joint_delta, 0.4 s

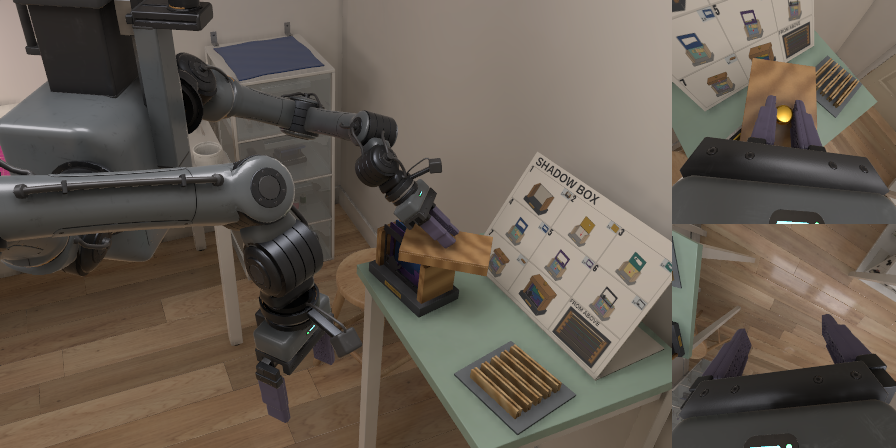R joints -11 130 21 124 -66 33 -13, 393 -357 345, 7 3 -100, -39 -92 -5, 94. L joints 44 46 -44 115 -57 -52 -77, 590 182 200, 75 -15 -64, -20 -98 0, 23. Torso joints 498. Base. Camera 516 -902 999, -12 80 -59, 99 15 1

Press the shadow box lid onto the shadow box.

R499501500500500500500500 L452620534521577728345477 B500500500
